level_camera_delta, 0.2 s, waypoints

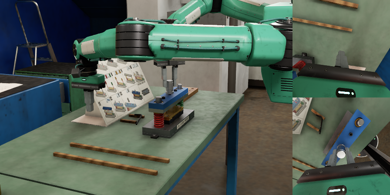R 80 344 1458, 0 100 0, 95 0 31, 28. L -210 392 1320, 0 100 0, -90 0 44, 0. Base. Camera 513, -1 26 96, 100 3 0

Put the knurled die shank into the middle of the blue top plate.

R501503499500559500472 L500500500500500500501 B500500500
